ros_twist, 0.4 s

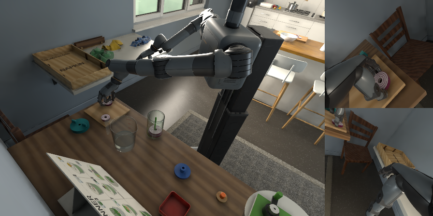R 403 -459 78, 0 0 -100, 100 0 0, 96, tips 17 -13 122, 29 106 123, 6 107 125, -18 107 121. L 635 -79 28, 0 0 -100, -79 -61 0, 51, tips 17 -11 124, 27 -79 125, 6 -78 124, -13 -40 66. Base. Camera 436 794 747, -12 -75 -65, -99 8 10

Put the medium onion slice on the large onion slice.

right_twist: {linear: {x: 0.000, y: 0.000, z: 0.000}, angular: {x: 0.00, y: 0.00, z: 0.00}}
right_gripper: {position: 0.096}
right_thumb: {thumb_x: 0.000, thumb_y: 0.000, thumb_z: 0.000}
right_index: {index_x: 0.000, index_y: 0.000, index_z: 0.000}
right_middle: {middle_x: 0.000, middle_y: 0.000, middle_z: 0.000}
right_ring: {ring_x: 0.000, ring_y: 0.000, ring_z: 0.000}
left_twist: {linear: {x: -0.027, y: 0.023, z: 0.098}, angular: {x: -0.01, y: 0.01, z: 0.04}}
left_gripper: {position: 0.033}
left_thumb: {thumb_x: 0.001, thumb_y: -0.020, thumb_z: -0.002}
left_index: {index_x: -0.003, index_y: 0.013, index_z: 0.001}
left_middle: {middle_x: 0.000, middle_y: 0.014, middle_z: -0.002}
left_ring: {ring_x: 0.000, ring_y: 0.000, ring_z: -0.010}
cmd_vel: {linear: {x: 0.000, y: 0.000}, angular: {z: 0.000}}
